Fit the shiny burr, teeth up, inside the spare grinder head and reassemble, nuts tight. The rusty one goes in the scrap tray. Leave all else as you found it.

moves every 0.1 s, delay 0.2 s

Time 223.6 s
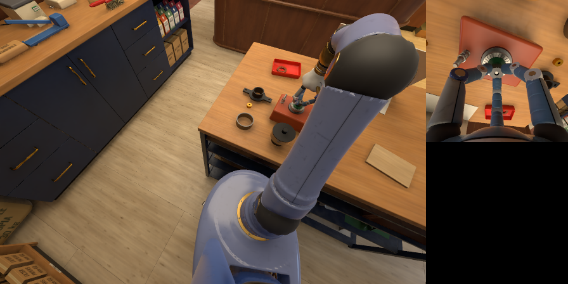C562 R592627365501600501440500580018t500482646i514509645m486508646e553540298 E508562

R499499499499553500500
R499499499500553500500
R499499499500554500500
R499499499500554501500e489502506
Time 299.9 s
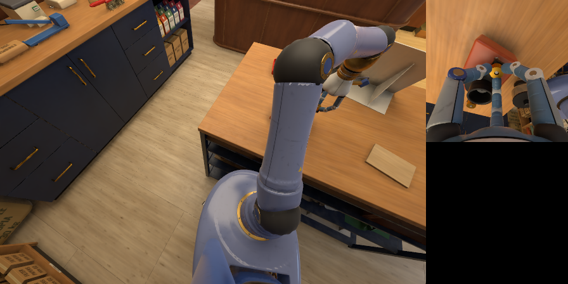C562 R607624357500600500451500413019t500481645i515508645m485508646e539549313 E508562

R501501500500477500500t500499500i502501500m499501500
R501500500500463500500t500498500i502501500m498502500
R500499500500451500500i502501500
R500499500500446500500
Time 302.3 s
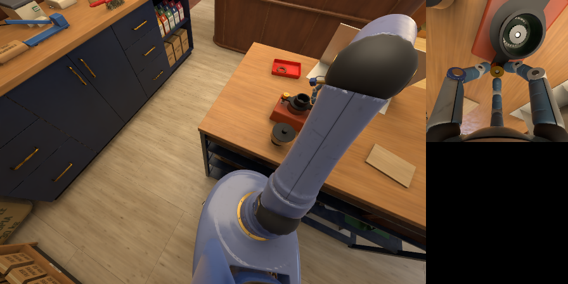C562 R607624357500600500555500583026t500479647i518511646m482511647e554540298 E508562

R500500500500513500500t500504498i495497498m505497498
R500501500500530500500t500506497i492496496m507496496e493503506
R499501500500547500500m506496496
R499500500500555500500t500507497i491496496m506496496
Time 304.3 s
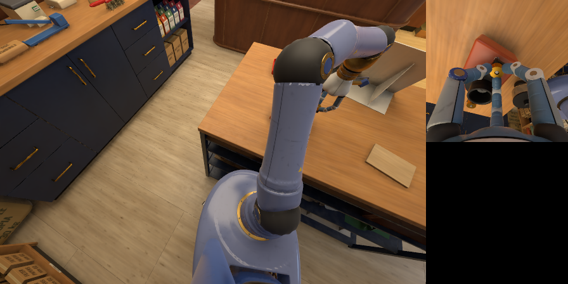C562 R606624357500600501451500413019t500482646i516509645m486508646e539549313 E508562

R500500500500498500500t500503499i496498499m504498499
R500500500500494500500t500499500i500501500m499500500
R500500500500486500500t500499500i501501500m499501500
R500500500500477500500t500498500i502501500m499501500
R500500500500463500500t500498500i502501500m498502500
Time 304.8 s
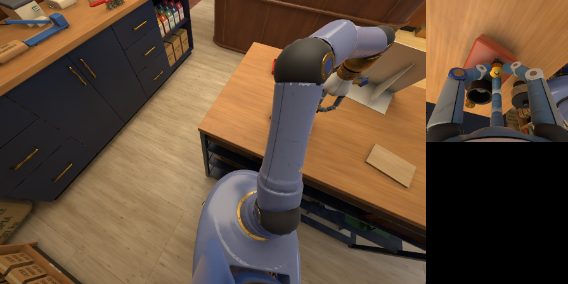C562 R606624357500600500454500411021t500481646i516510646m485508646e539549313 E508562

R500499500500451500500
R501499500500447500500
R501499500500446500500t500499500i501500500m498502500
R500500500501445500500t500499500i502500500
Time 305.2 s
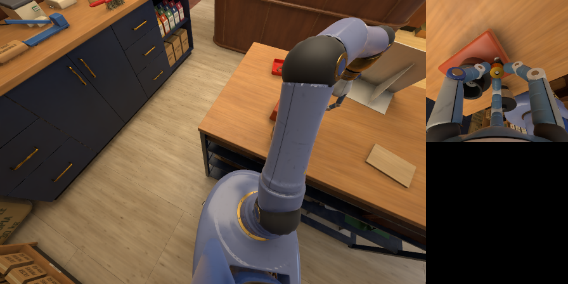C562 R606624357500600500505500400026t500478646i518511646m483510646e542546310 E508562

R500500500501444500500t500499500m498501500e508494492
R500499499500444500500t500499500
R501499500500445500500
R501500500500445500500
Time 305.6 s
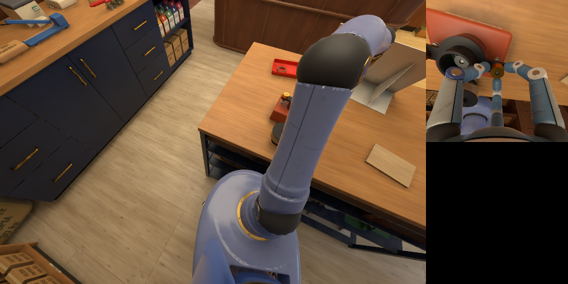C562 R607624357500600500576500435029t500477646i520511646m481511646e546543306 E508562

R500500500500446500500m500501500
R500500500500445500500
R501499500501445500500
R501499500500444500500
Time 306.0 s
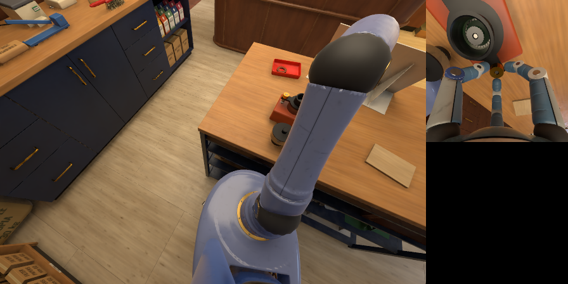C562 R607624357500600500599500511030t500477646i520512646m480511646e550542302 E508562

R500499500500449500500
R500500500500468501500
hold
hold
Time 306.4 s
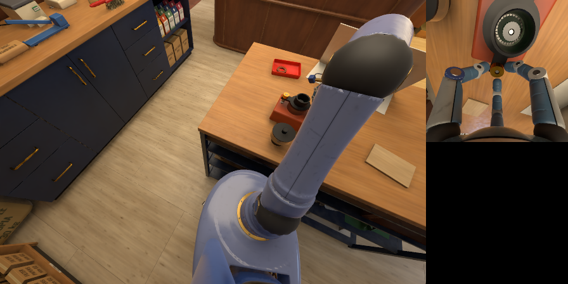C562 R607624357500600500561500579030t500477646i520512646m480512646e554540299 E508562

hold
R500500500500502500500t500504500i497498500m503498500
R500500500500503500500
R500500500500503500500t500505500i497498500m503498500
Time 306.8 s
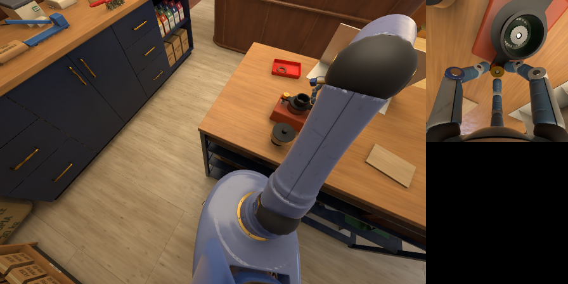C562 R607624357500600500553500585030t500477646i520512646m480512646e555540299 E508562

R500500500500504500500t500505500i496498500m503498500
R500500500500507500500t500499500i501500500m503498500
R500500500500513500500t500499500m503498500
R500501500500530500500t500504498i496498498m503498499
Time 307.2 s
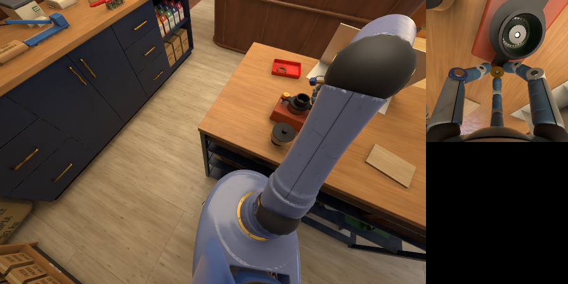C562 R607624357500600500557500582024t500481647i518510647m483510646e554541299 E508562

R499501500500547500500t500511496i489494495m507495496
R499500500500555500500t500513495i486492494m510494494e489503509
R500499500499557500500t500512495i486492493m511492493
R500499501499557500500t500513494i485492492m513491492
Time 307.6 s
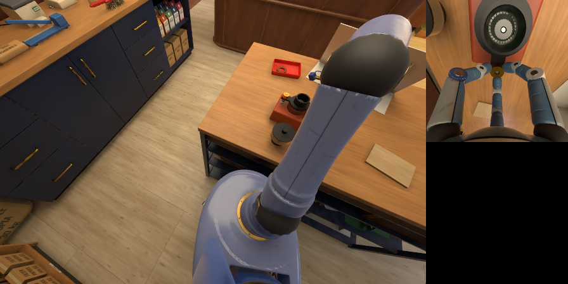C562 R607625357500600500591500542020t500482646i517509646m486509646e551541301 E508562

R500499500500557500500i485491492
R500499500500556499500
R500500500500557499500
R500499500500557500500
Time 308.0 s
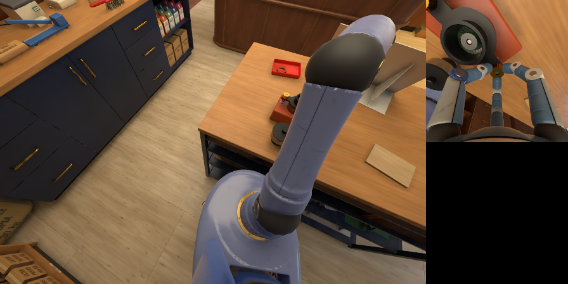C562 R607625357499600500595501470019t500482646i516509646m486508646e548543304 E508562

R500499500500557500500
R499500500499557500500
R499500500499557500500e487510513
R500499500500556500500
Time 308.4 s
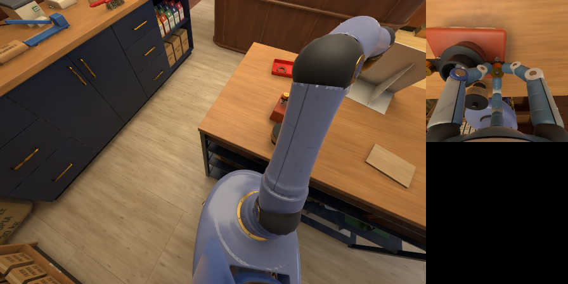C562 R607625357500600500541500409019t500482646i516509646m486508646e544545307 E508562

R500499500500553500500
R500500500500533500500
R500499500500513500500
hold
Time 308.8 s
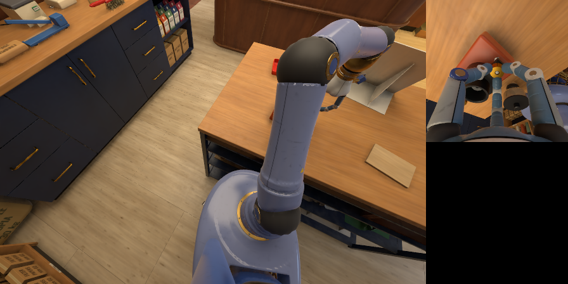C562 R606625357500600501461500408019t500482646i516509646m486508646e539549312 E508562

hold
R500499499499497500500t500510495i489493494m510493494
R500499499499493500500t500503498i496498498m503498498
R500499500500486500500t500499500i501500500m500501500
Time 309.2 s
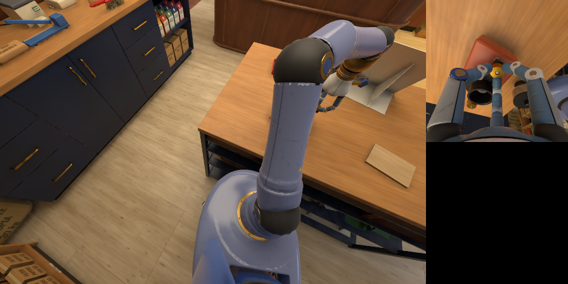C562 R606625357500600500451500413019t500482646i516509646m486508646e539549313 E508562

R500499500500477500500t500499500i501500500m499501500
R500500500500464500500t500498500i502500500m499501500
R500500500501452500500t500498500i502501500m499502500
R500500499501446500500m499502500
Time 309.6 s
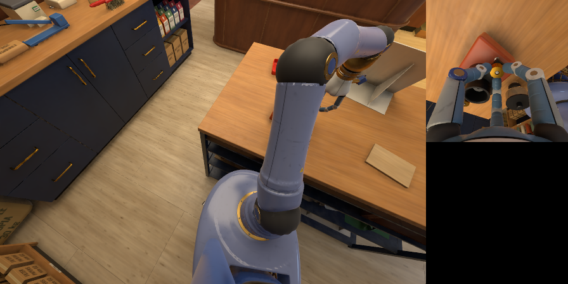C562 R606625357500600500470500405022t500480647i517510646m484509646e540548312 E508562

R500499500500444500500
R501499500500445500500t500499500m498501500
R501499500500445500500
R501499500500445500500t500499500i501500500e508496493
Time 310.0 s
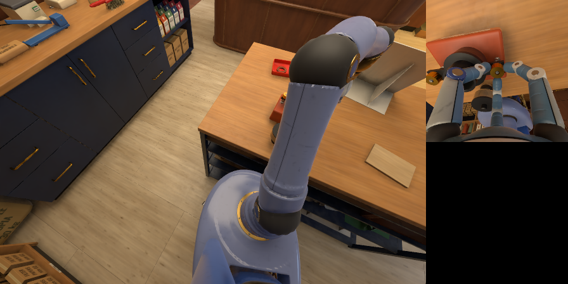C562 R606625357500600500543500410026t500479647i519511646m483511646e544545307 E508562

R500500500500444500500
R500500500500445500500m499500500
R501500500500445501500
R501499500500444501500
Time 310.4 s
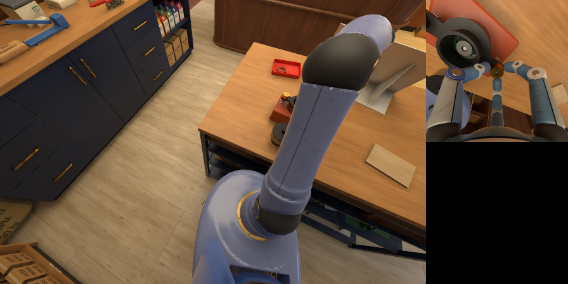C562 R607625357500600500595500470028t500478647i519511646m481511646e548543304 E508562

R500500500501445500500
R500500500501445500500
R501499500500449500500
R500499500500468500500
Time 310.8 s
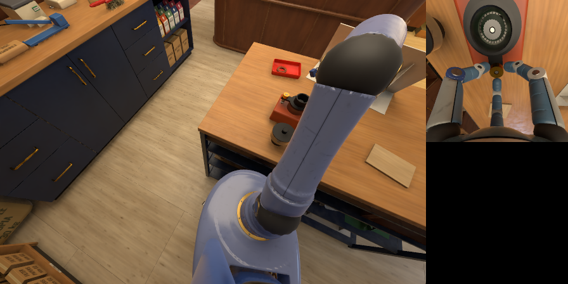C562 R607625357500600500587500550029t500478647i520511646m481511646e552541300 E508562

hold
R500500500500498500500
hold
hold
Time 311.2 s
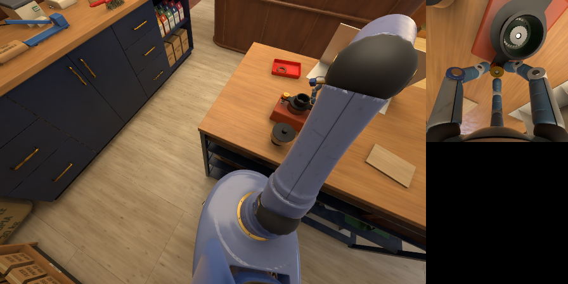C562 R607624357500600500553500585029t500478647i520511646m481511646e555540299 E508562

R500500500500502500500t500503500i498499500m501499500
R500501500500503500500t500505500i496498500m503498500
R500501500500504500500t500505500
R500500500500504500500t500500499i496498501m503498501
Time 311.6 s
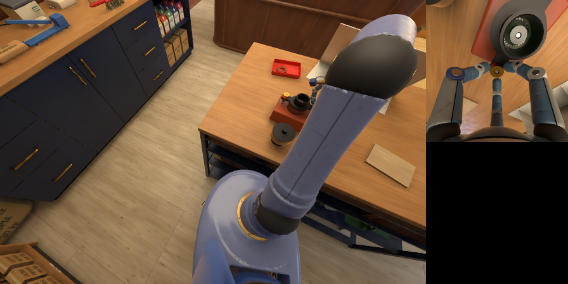C562 R607624357500600500554500584028t500478647i519511646m481511646e555540299 E508562

R500500500500507500500t500499500i500501500m503498501
R500500500500513500500m504498500
R500500500500530500500t500507498i493496496m505497497
R500500500500547500500t500512496i488493494m509495494e491503508
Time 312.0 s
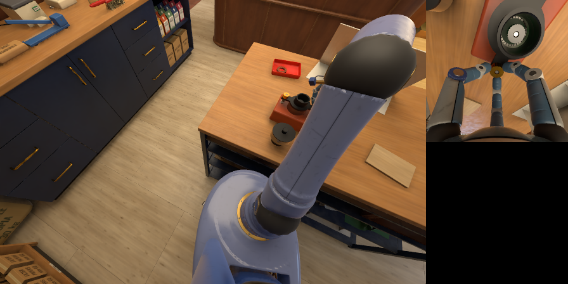C562 R607625357500600500560500580023t500479647i517510647m484509647e554541299 E508562

R499500500500556500500t500510496m507495495
R499499500500557500500t500511496i489494495m508494495
R500499500500557500500t500511495i488493494m510492494
R500500500500556500500t500512494i486492493m511491493
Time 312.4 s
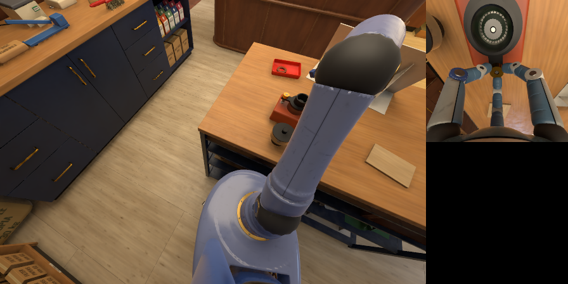C562 R607625357500600500598500522020t500481647i515509646m486509646e550542302 E508562

R500500500500556500500t500513494i485491492m513490492
R499499500500557500500
R499499500499558500500t500513494
R499499500499557500500i486490492e488508512
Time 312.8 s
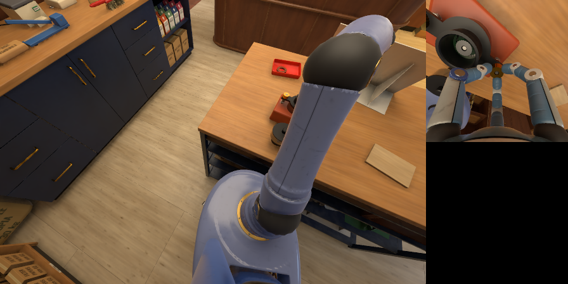C562 R607625357500600500582500442019t500482646i514510646m486509646e546543305 E508562

R499500500500557500500
R499500500500557500500
R499499500500557500500
R500499500499553500500
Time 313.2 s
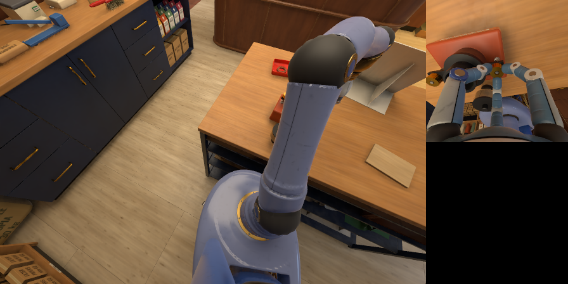C562 R606625357500600500510500401019t500482646i515509646m486509646e542546310 E508562

R500499500499534500500
hold
Rt500511494i487492493m509491494
R500500500500500500500t500510496i490494495m507492496
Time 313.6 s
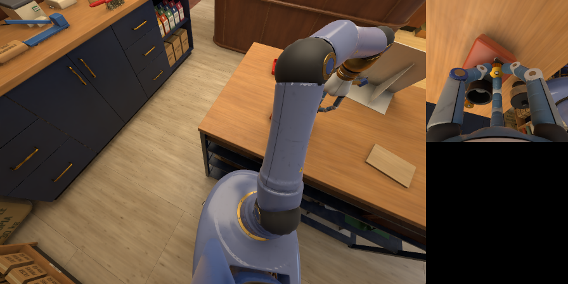C562 R606625357500600500451500413019t500482646i515509646m486509646e539549313 E508562

Rt500507497i492495496m505494497
R500499500500497500500t500503499i497498499m502498499
R500499500500494500500t500499500i501500500m500501500
R500500500500487500500i501500500m500501500
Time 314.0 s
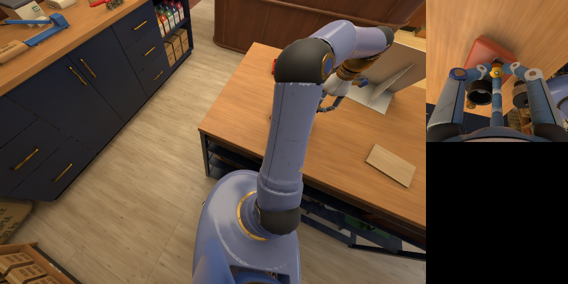C562 R606625357500600500451500413020t500481647i515509646m485508646e539549313 E508562

R500500500500477500500t500498500i502500500m499501500
R500500500500463500500t500498500i502500500m498501500
R500499500501452500500m499501499
R501499500501446500500i501500499e509493491
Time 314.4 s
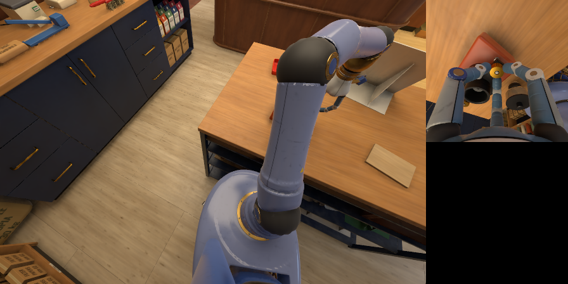C562 R606625357500600500476500403024t500479647i517511647m484510646e541547311 E508562

R501499500500444500500
R500500500500444500500i501500500m499501501
R501500499500445500500m498501501
R501499499500446500500
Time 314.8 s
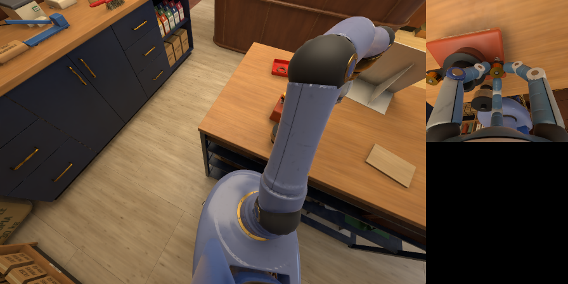C562 R607625357500600500544500410026t500478647i518511646m483510646e544545308 E508562

R501500500500445500500
R500500501501444500500t500499500
R500500500500445500500
R500499500500445500500i500501500m499500500
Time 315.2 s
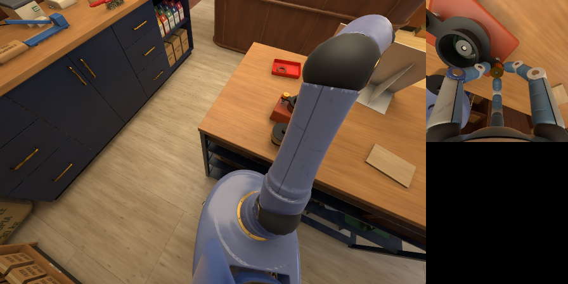C562 R607625357500600500598500480028t500478647i519511646m481511646e549542303 E508562

R501499500500445500500
R501500500500445501500
R501500500500449501500
R500500500500468500500i501500500
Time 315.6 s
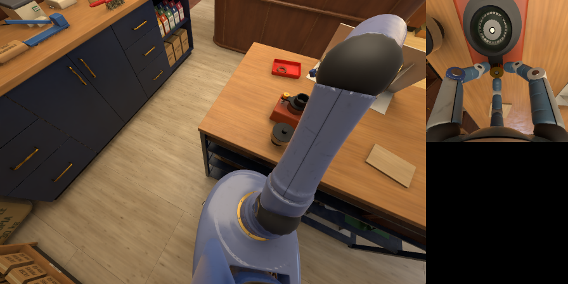C562 R607625357500600500581500558029t500478647i519511646m481511646e553541300 E508562

hold
R499500500500498500500
hold
hold
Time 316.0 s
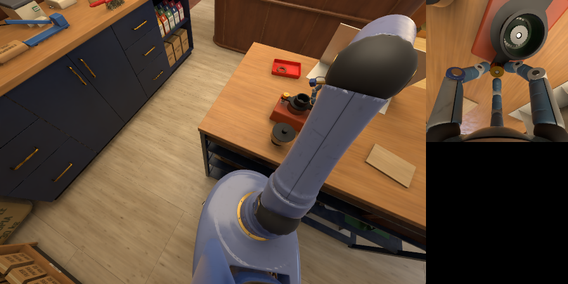C562 R607625357500600500553500585029t500478647i520512646m481511646e555540299 E508562

R500499500500502500500t500503500i498499500m502499500
R500500500500503500500t500505500i496498500m504498500
R500500500500504500500t500505500
R500500500500504500500t500501500i496498500m504498500
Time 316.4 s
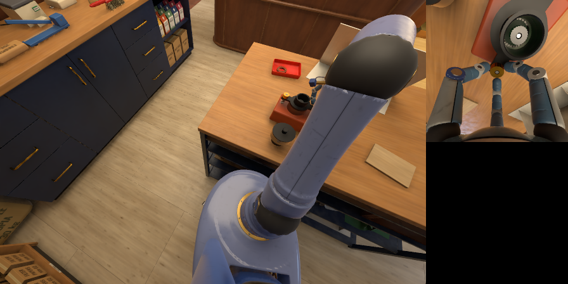C562 R607625357500600500554500584029t500478647i520511646m481511646e555540299 E508562

R500500500500507500500t500502499i499499499m501499499
R500500500500513500500t500507497i493496497m506496497
R500500500500530500500t500512495i487493493m512493494
R500500500500547500500t500514493i484491491m515491491e491503508
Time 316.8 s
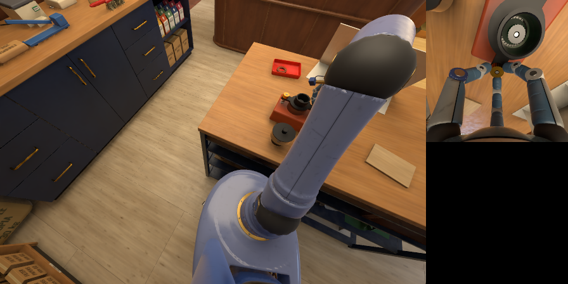C562 R607625357500600500560500580022t500480647i517510647m484509647e554541299 E508562

R500500500500555500500t500512494i486492492m512493493
R500499501500556500500t500513494i485492492m513492493
R500499501500558500500m513492492
R500500501500558500500
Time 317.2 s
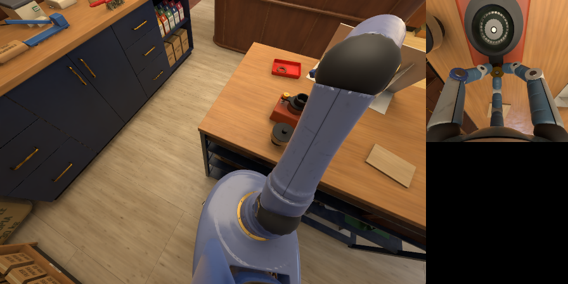C562 R607625357500600500597500523019t500482646i516509646m486508645e551542302 E508562

R500500500500557500500
R500499500500556500500
R500499500500557500500
R500500500499558500500e487508512
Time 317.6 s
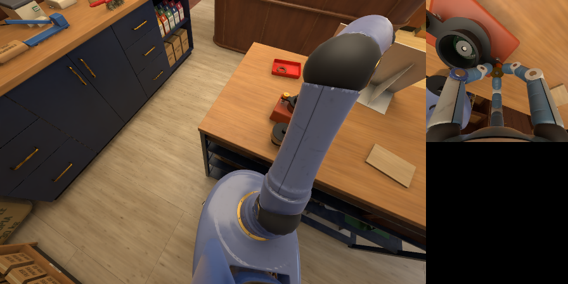C562 R607625357499600500582501442019t500482646i515509646m485508645e547543305 E508562

R500500500499557500500
R499499500499557499500
R499499500500557499500
R499500500500553500500
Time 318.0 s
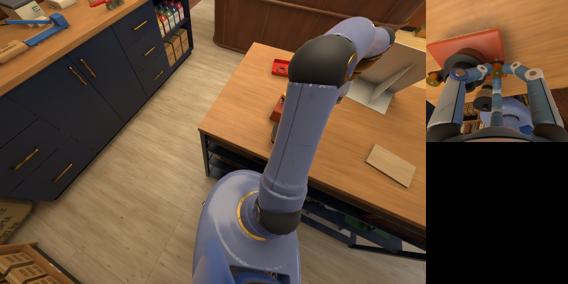C562 R607625357500600500510500401019t500483646i515509646m485508645e542547310 E508562

R500500499500533500500
R500499499500512500500
Rt500511495i488492493m511493494
Rt500512494i486492492m512493493
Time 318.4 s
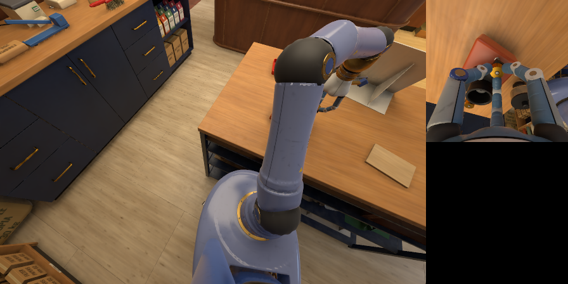C562 R606625357500600501451501413019t500482646i516509646m486508645e539549313 E508562

Rt500510496i489493494m510494495
R500499500499497500500t500503499i496498499m504498499
R500499500499494500500t500499500i500501500m500501500
R500500500500486500500i501501500m499501500
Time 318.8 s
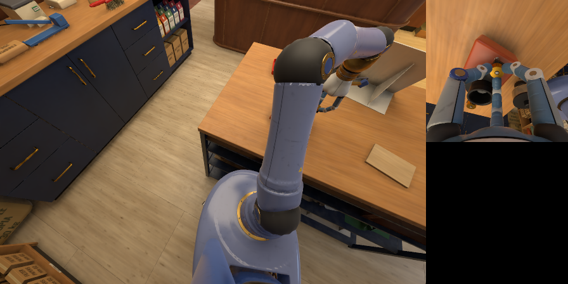C562 R606625357500600500451500413019t500482647i516509646m486508645e539549313 E508562

R500500499500477500500t500498499i502500499m499501499
R500500499500464500500t500498500i502500500m498501500
R500500500500451500500i502501500m498501500
R500499500500446500500t500499500m499501500
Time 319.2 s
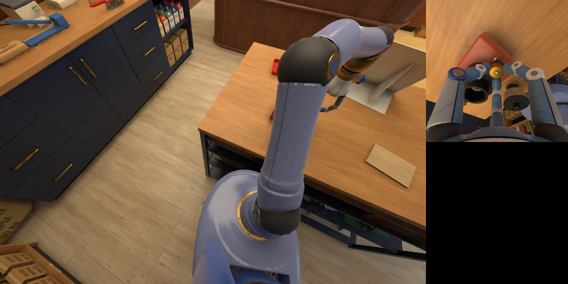C562 R606625357500600500485500401024t500479646i518510646m483509646e541547311 E508562

R501499501501445500500t500499500m499501500
R501499500501446501500t500499500i501500500m499501500
R500499500500445500500t500499500m498501501e508496493
R500500500500445500500
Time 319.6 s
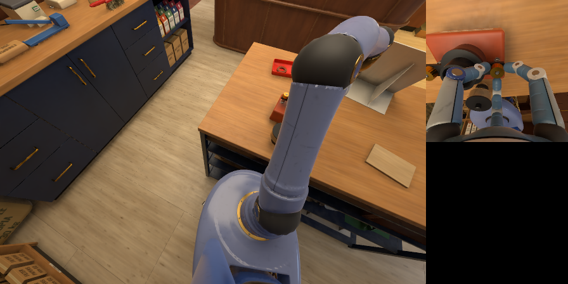C562 R607625357500600500553500415027t500478647i519511646m482510646e545544307 E508562

R500500500500445500500
R500500500500445500500
R500500500500445500500
R500500500500445500500
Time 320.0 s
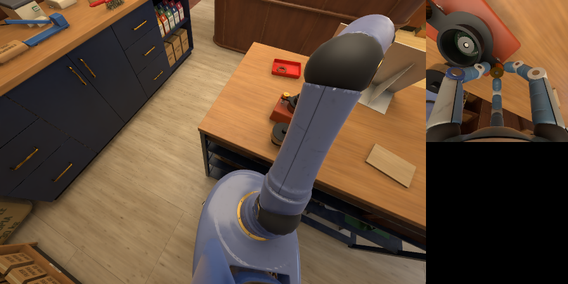C562 R607625357500600500598500480029t500478646i519511646m481511646e548542304 E508562

R501499500500445500500
R501499500500445501500
R501500500500449501500
R500500500501468500500
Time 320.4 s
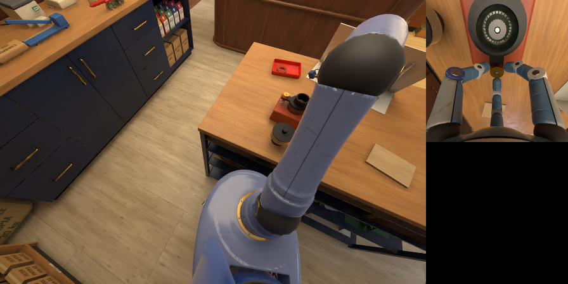C562 R607624357500600500575500566029t500477646i519511646m481511647e553541300 E508562

R499500500501488500500
R500500500500498500500
hold
Rt500502500i499499500m502499500
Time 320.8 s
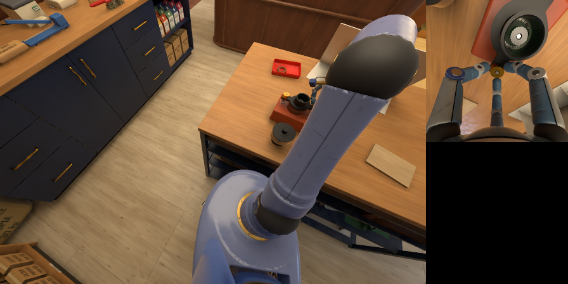C562 R607625357500600500553500585029t500477646i519511646m481511647e555540299 E508562

R499500500500502500500t500505500i497498500m504498500
R499500500500503500500
R500500500500504500500t500505500i496498500m504498500
R500500500500504500500t500499500i499499500m504498500
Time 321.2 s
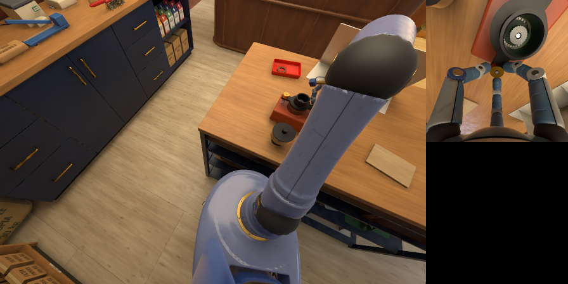C562 R607625357500600500555500584023t500481647i518510646m483510647e554540299 E508562

R500500500500507500500t500505497i494497497m506497497
R500500500500513500500t500510495i488494494m511493494
R500500500500530500500t500512494i486493492m512492492
R500500500500547500500t500509497i489494495m509494495
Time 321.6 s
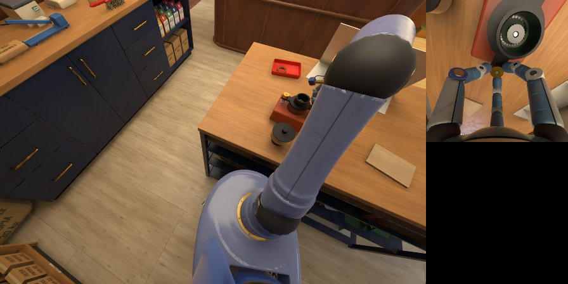C562 R607625357500600500562500579021t500481646i517509646m485509647e554540299 E508562

R499500500500555500500t500510496m510494494e490503509
R499499501500557500500t500511496i488493494m511493494
R500499501500557500500t500512494i486492492m513492492
R500500501500557500500t500512494i486491492m515491491
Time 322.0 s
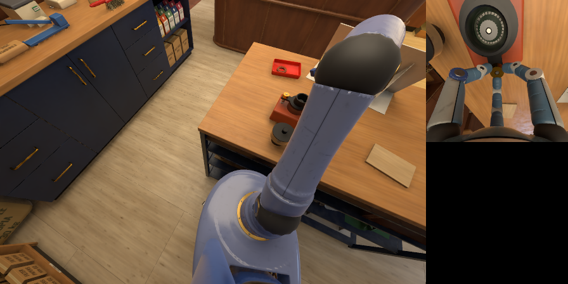C562 R607625357500600500597500522020t500482646i516509646m486509646e551541301 E508562

R500500501500557500500
R500500501500557500500
R500500501500557500500
R500499500500557500500
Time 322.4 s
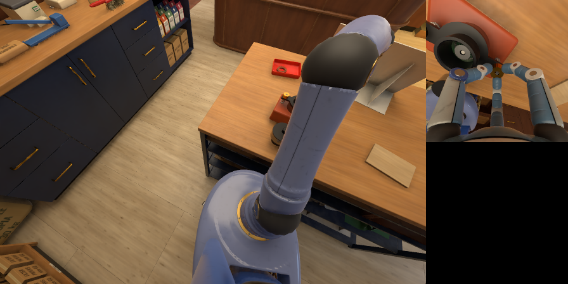C562 R607625357500600500575500433019t500483646i515509645m485509646e547544306 E508562

R500499500500557500500e487509513
R500500500499557500500
R500500500499556500500
R500500500500553500500
